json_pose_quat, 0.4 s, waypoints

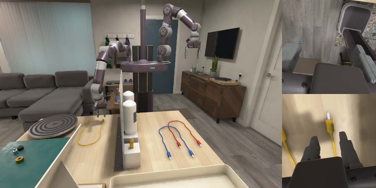R 462 -343 68, -24 -2 -97, -8 100 0, 38. L 228 391 457, 0 0 -100, 0 -100 0, 94. Base. Camera 1378 -94 540, -94 5 -33, 5 100 -1
{"right": {"position": [0.462, -0.343, 0.068], "rotation": [0.119, 0.038, -0.992, 0.004], "gripper": 0.038}, "left": {"position": [0.228, 0.391, 0.457], "rotation": [0.000, 1.000, 0.000, -0.001], "gripper": 0.094}, "base": [0.000, 0.000, 0.000]}

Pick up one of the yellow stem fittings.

{"right": {"position": [0.450, -0.341, 0.017], "rotation": [0.118, 0.034, -0.992, 0.008]}, "left": {"rotation": [0.001, 1.000, 0.000, -0.001]}}
